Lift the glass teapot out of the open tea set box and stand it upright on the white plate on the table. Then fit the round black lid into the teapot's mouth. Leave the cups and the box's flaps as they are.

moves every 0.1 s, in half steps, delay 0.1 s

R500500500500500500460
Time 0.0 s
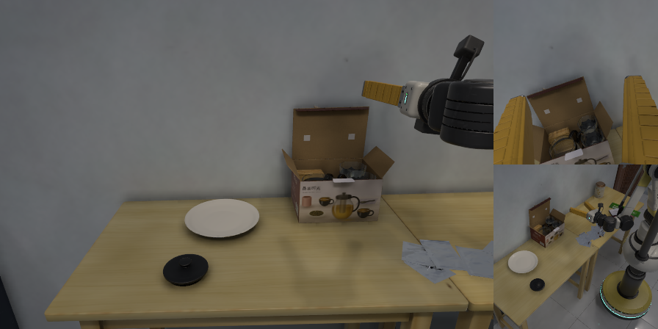C521 R575524413511507599599511489111e608436324

R498502504498500500460
R495508509494498499460
R488516519488494497500
R481526530482492498500
R476534539474490497500
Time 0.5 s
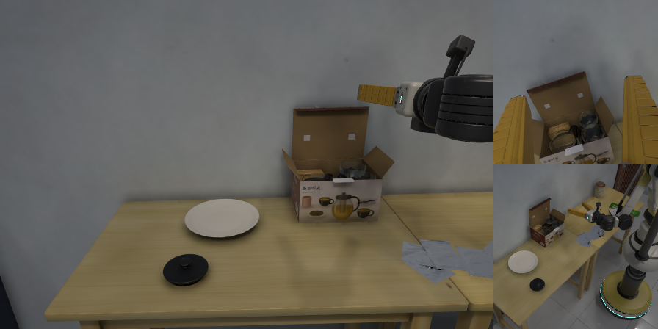C521 R573527416508513599599510490111e610436324

R470540543469488495500
R470542545467488495500
R468542547467488495460
R468542547467488495460
R468542545467486495460
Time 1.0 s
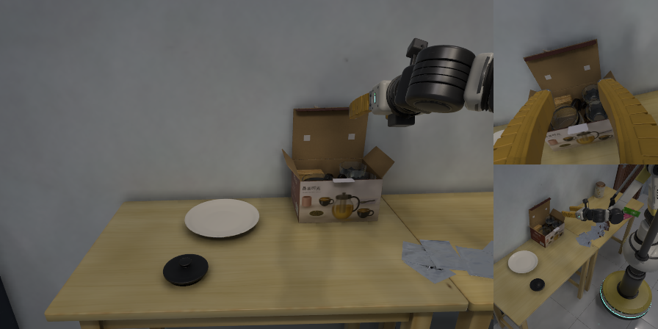C521 R565538429500540592600503498054e614435326

R468542545467486495472
R468542547467486495500
R468542547467488495500
R470542545467488495500
R470540545468488497500
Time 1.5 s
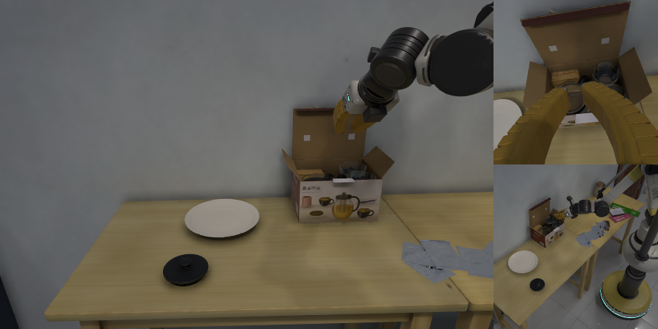C521 R556550442494566575600499509017e612438334

R470540545468488497500
R472538543469488495500
R474536539472488497500
R481526528480492498500
R488516519488496497500
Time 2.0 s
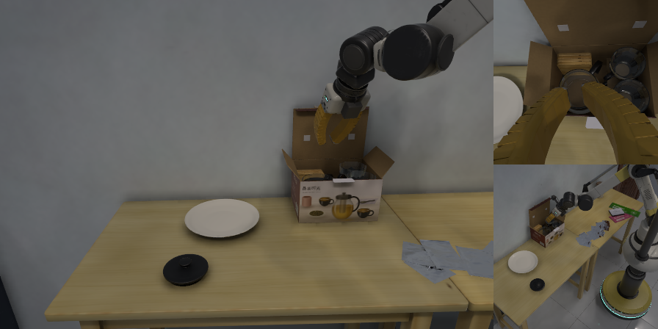C521 R549560453490584553598500520017e608445347

R493508509494498499500
R496504504498498500500
hold
hold
R500512504
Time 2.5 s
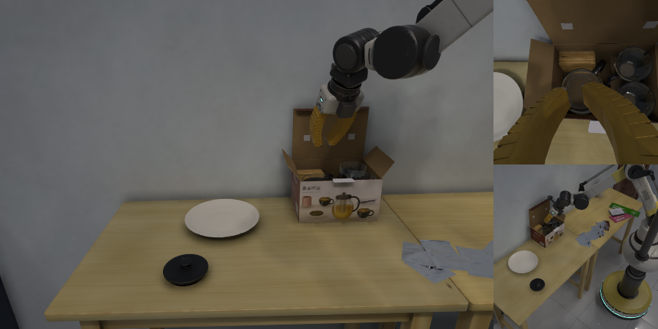C521 R548562455490586549598500521017e606448351

R501530510
R500554518
R498574524
R497584526
R496584524
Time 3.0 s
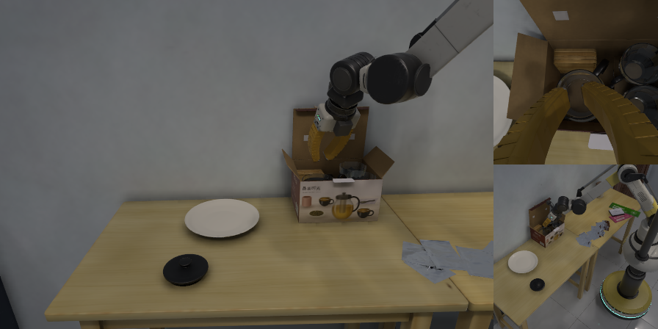C521 R547575459489586549598500521017e603454357

R498576518
R499562512498500500500
R499548506
R498532504
R500516502
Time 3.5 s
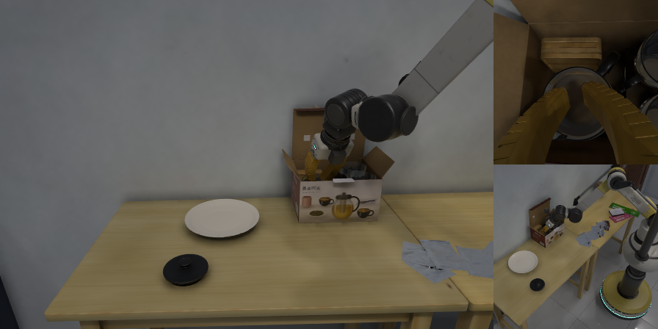C521 R547593463489587549598500521017e597467367

hold
R500500500
hold
R500502500500500500524
R500504500
R500506502
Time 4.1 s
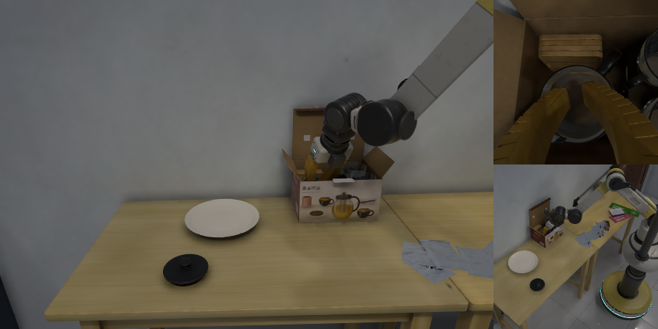C521 R547594464489587549598500521017e596468368

R500506502
hold
hold
hold
hold
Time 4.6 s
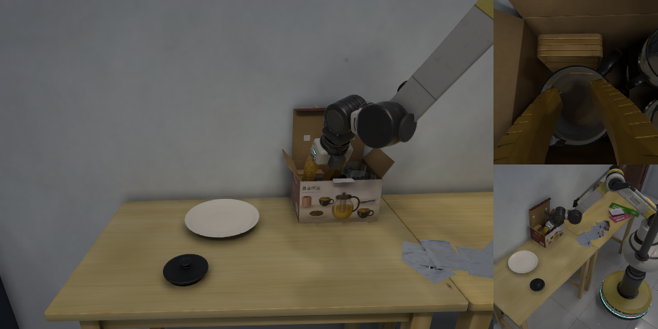C521 R547595464489586549598500521038e596469369

hold
R500488500
R500472500
R500448498
R500426498
R500416500
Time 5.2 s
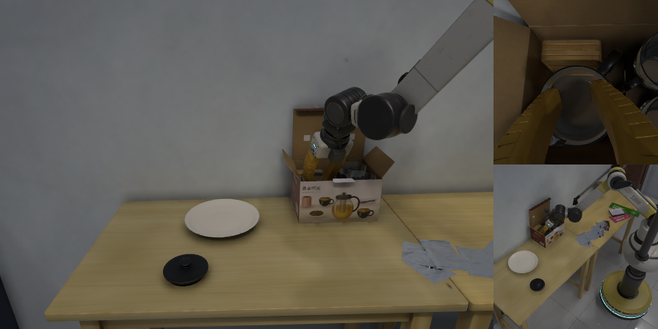C521 R547589464489587549598500521038e598465366

R502412500
R502412500
R500412498
R493414493
R485418485502498500500
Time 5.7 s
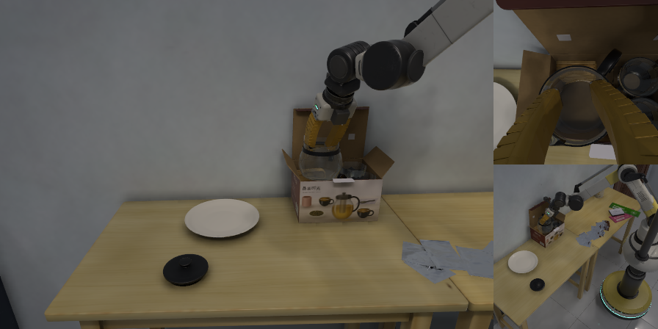C521 R547566463489587548598500521038e604453357

R466436463502492500500
R448456443502488500500
R431474434500486500500
R419488436500484502500
R409500451500482502500
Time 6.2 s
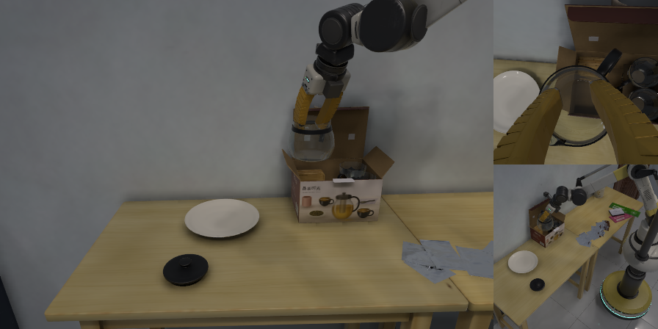C521 R536550452486587548596499529038e606445346

R403506469500480500500
R399510490500478500500
R398514504500478500500
R401520512500480502500
R403528515500482502500
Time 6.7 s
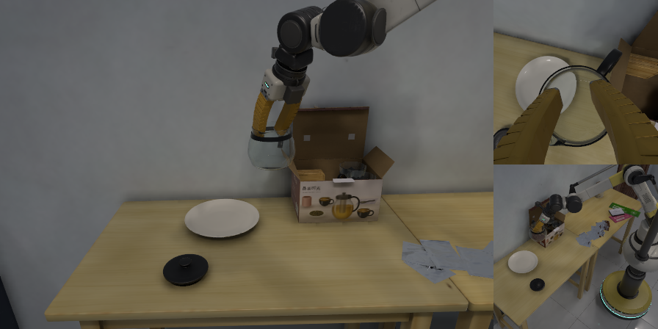C521 R510552446478587545589499546038e595452347

R411538515500482502500
R421550512500484502500
R437560510500488502500
R451568509500492500500
R463576508500494500500
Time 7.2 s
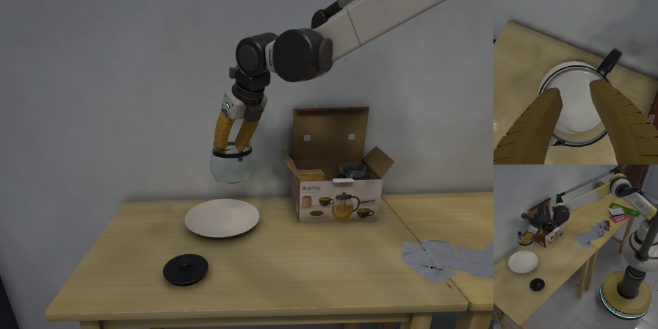C521 R487564449471587541581500558038e582468355

R474578505
R484572502
R490570501
R492554501
R496534500
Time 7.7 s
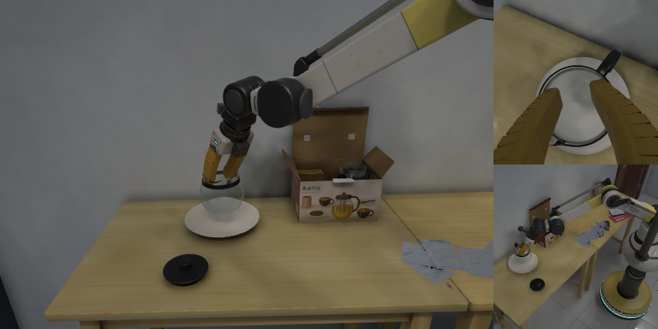C521 R480584450470587540580500560038e575483360

R498514500
hold
R502498500
hold
hold
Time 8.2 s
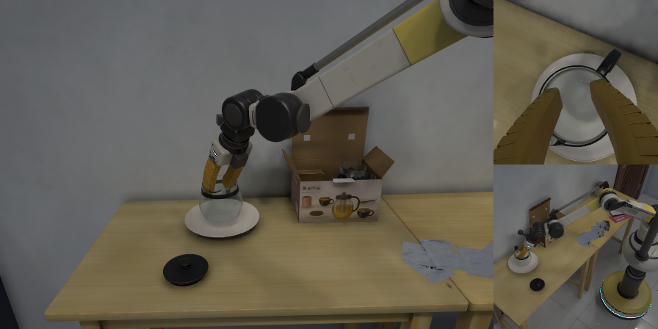C521 R479589450470587540580500560038e573486361

R500500500
R500502500
R500506500
R500508500
R500508500
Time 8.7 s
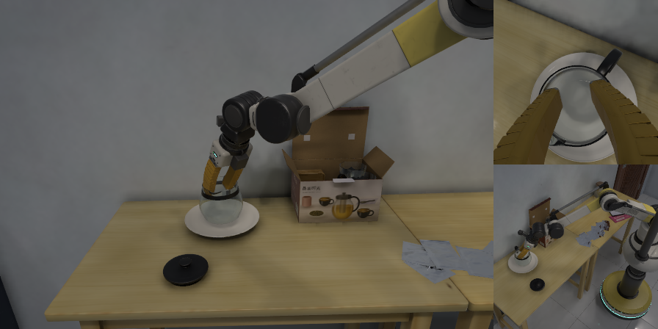C521 R479590450470587540580500560038e573487361

R500508500
R500508498
R502508498
R502506500
R500506500
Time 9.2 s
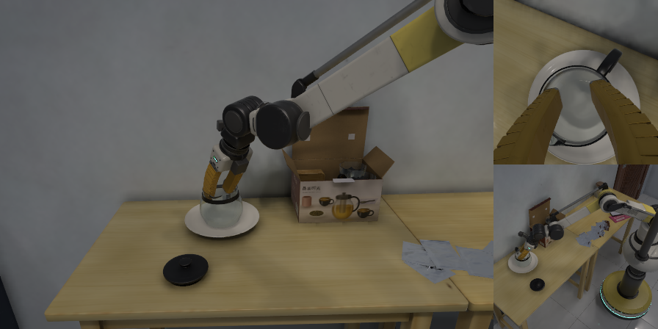C521 R480593450470587540580500560038e573488361

R500508500
R500508500
R500508500
R500500500
hold
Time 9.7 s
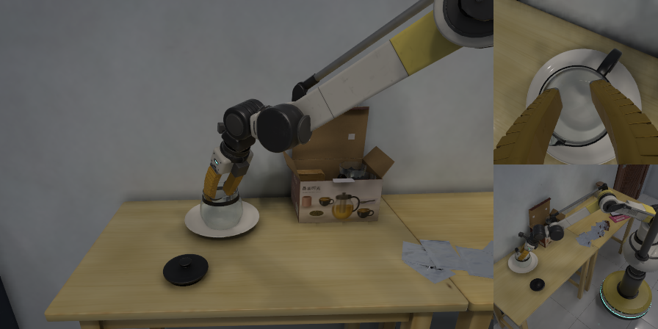C521 R480594450470586540580500560038e572489362

hold
hold
hold
hold
R500500500500500500480
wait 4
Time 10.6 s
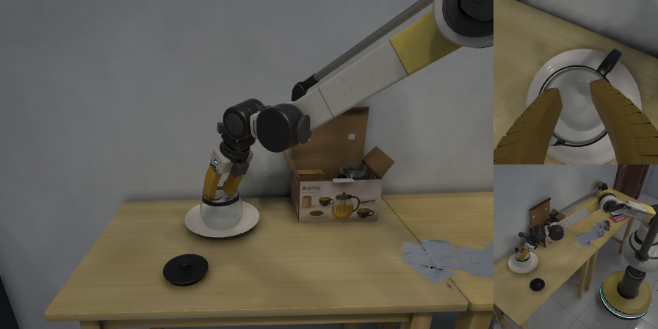C521 R480594450470587540580500560038e572489362

hold
hold
hold
R500488500
R500472498
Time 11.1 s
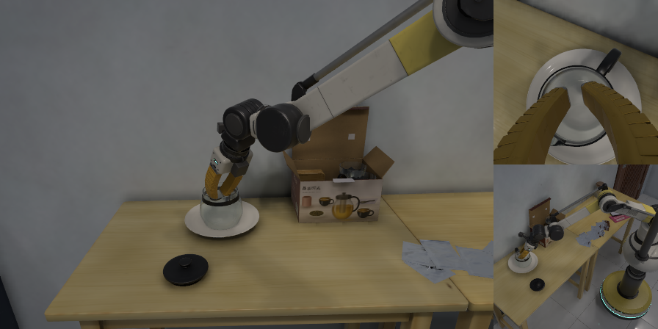C521 R479594450470587540580500560017e572489362

R499448494500498500500
R498436484
R493448450500494500500
R488470417500490500500
R484492399502486502500
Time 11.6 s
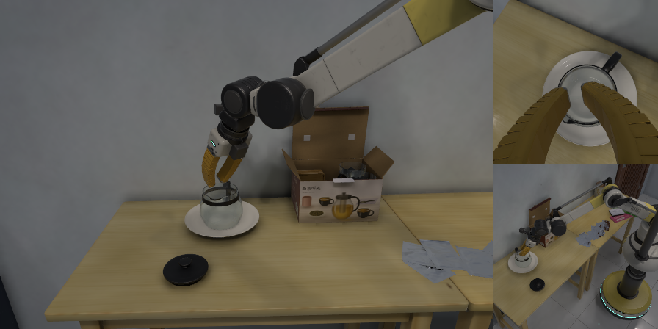C521 R478581443468587539578500563017e575479358

R484504397502486502500
R484514395500486500500
R484522397498486498500
R484528395498486500500
R486530399500488500500
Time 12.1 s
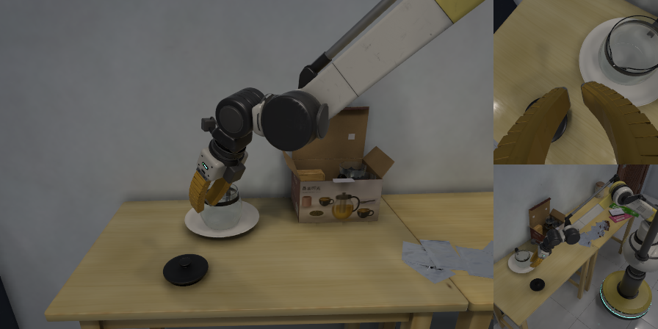C521 R474584415463586536569500573017e574470346

R487532405500488500500
R488528417498488500500
R490520439498492500500
R494512460498494498500
R496506482
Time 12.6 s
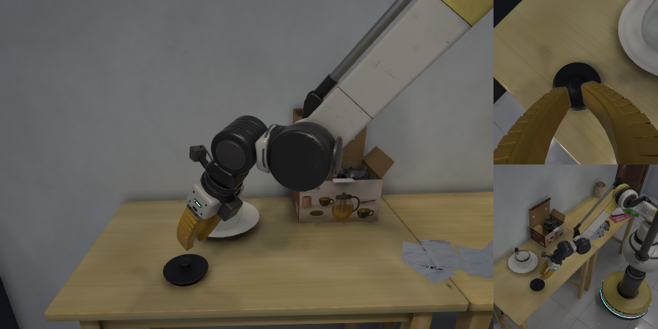C521 R471591392459585532561500579017e570469338

R500502496
hold
hold
R495510507500500500529
R487520513
R476536524500502500500
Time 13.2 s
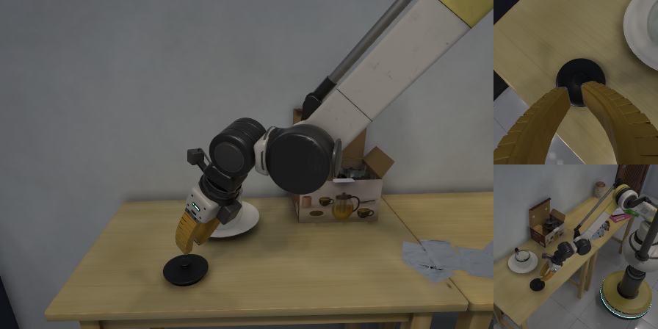C521 R471592392459586531561500579017e569470338

R471548533
R475552529
R482548520
R491534509
R496526504
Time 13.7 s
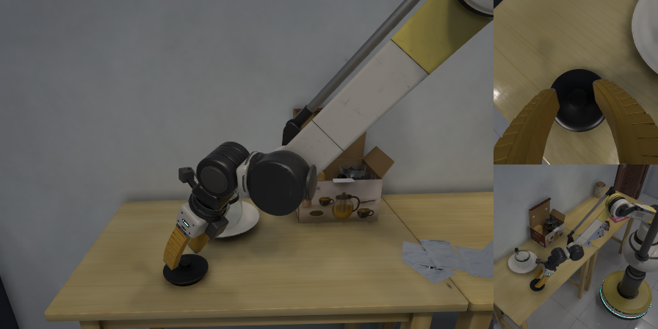C521 R464604399460586532562500579047e563482342

R498514502
hold
hold
hold
R502500500500500500470
hold
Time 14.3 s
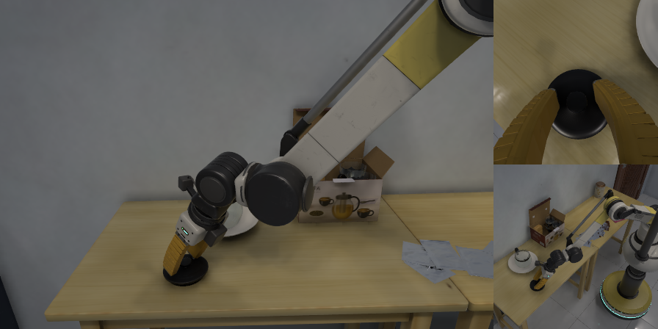C521 R464607399460586532562500579047e562485343

R500500500
hold
hold
hold
R500494502
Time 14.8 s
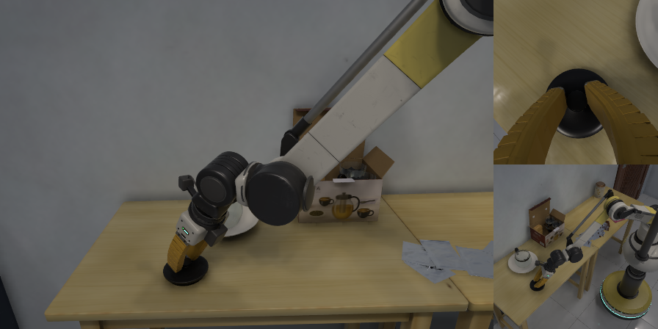C521 R464607399460586532562500579025e562485343

R501482506500502500500
R503460514
R508434523500504500500
R511414533
R514406543500506502500
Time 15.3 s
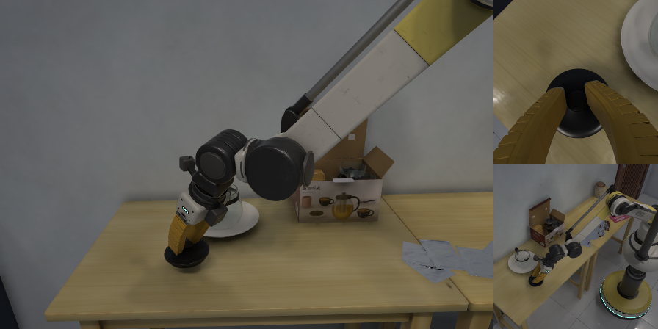C521 R465596403461586532563500577024e565479343

R517412555502508502500
R523420570502510502500
R526438584502512500500
R529456596500514500500
R532476603502514502500
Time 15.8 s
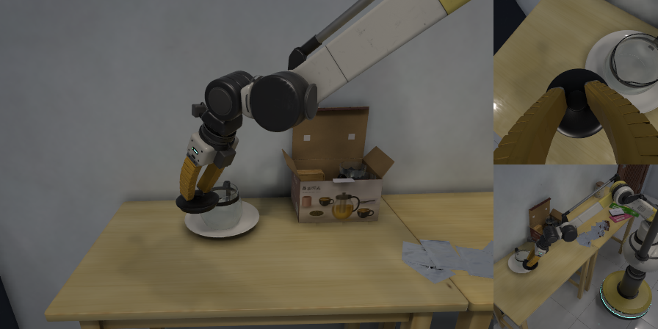C521 R471575421464586536570500571024e574469346

R534490605502514502500
R532504597502514500500
R529518590502514500500
R520528564502510500500
R511530531
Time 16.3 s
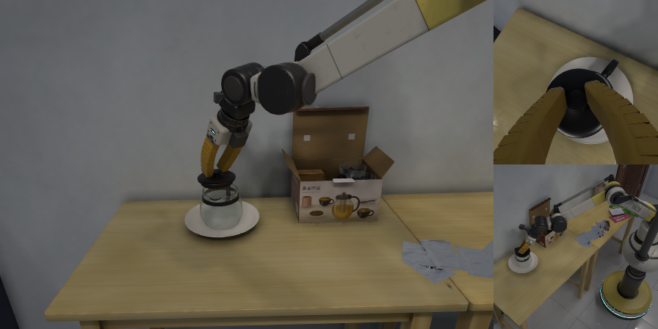C521 R479576447468586540578500562024e576475356

R503522508
R500510500
R500504500
hold
hold
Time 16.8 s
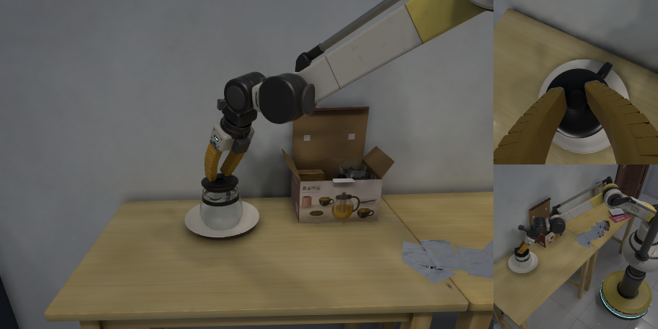C521 R480580450469586541579500561024e576479359

R500502500
R500506500
R498508500
R498508500
R500510498
R502510498
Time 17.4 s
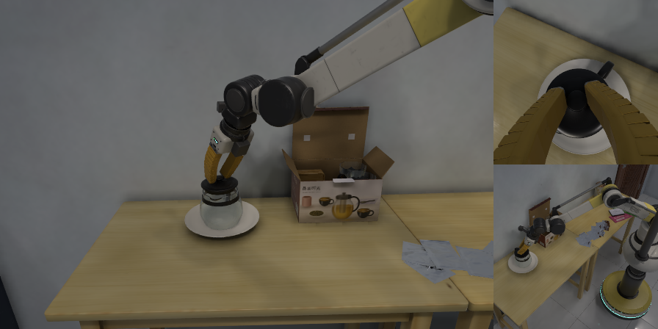C521 R480581450469586541579500561024e575480359

R500510500
R500510500
R500510500
R500508500
R500510500
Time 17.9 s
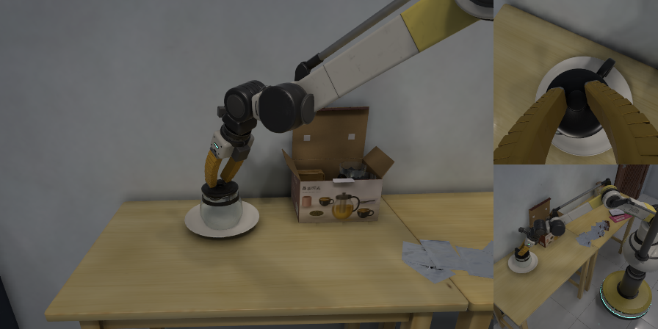C521 R480584449469586541579500561024e575482360

R500510500
R500500500
hold
hold
hold
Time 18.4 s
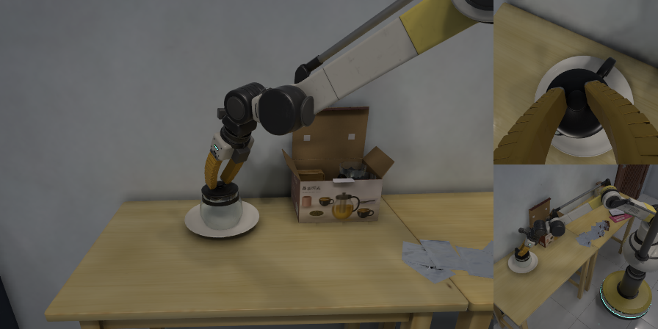C521 R480585449469586541579500561024e575482360

hold
hold
R500500500500500500533
hold
hold
hold
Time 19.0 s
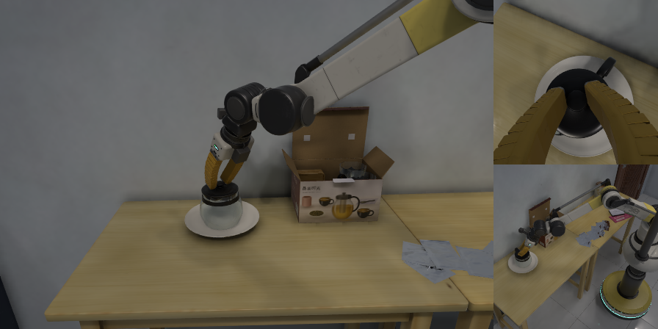C521 R480585449469586541579500561024e575482360

hold
hold
hold
R502492498
R504480496
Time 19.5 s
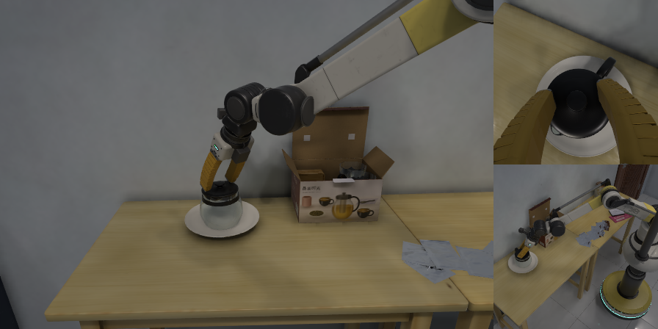C521 R480585449469586541579500561056e575482360

R509456489
R516436480
R527422467
R534420455
R537426450
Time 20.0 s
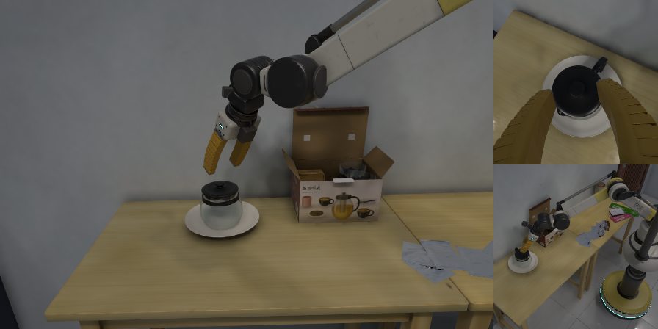C521 R485569444469586541579500561056e579470355

R536434454
R527448465
R518466476
R509484489
hold
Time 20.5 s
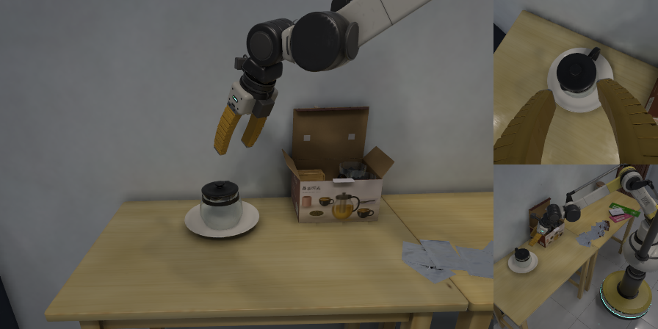C521 R492555434469586541579500561056e589455346

R500500500
R500500500
hold
hold
hold
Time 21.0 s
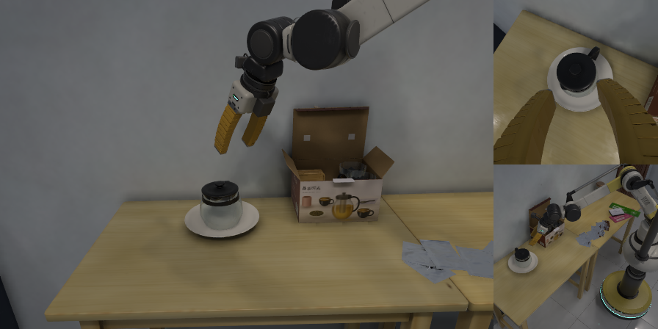C521 R492555434469586541579500561056e589454345

hold
hold
hold
hold
hold
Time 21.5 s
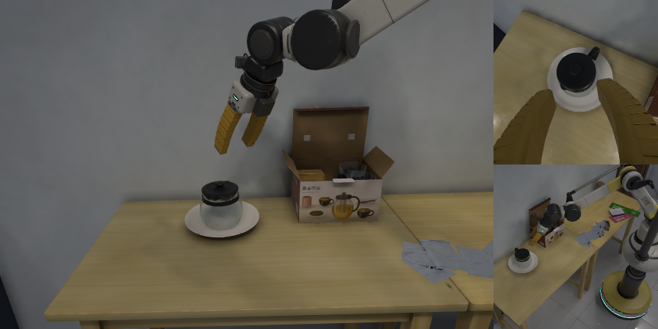C521 R492555434469586541579500561056e589454345

done
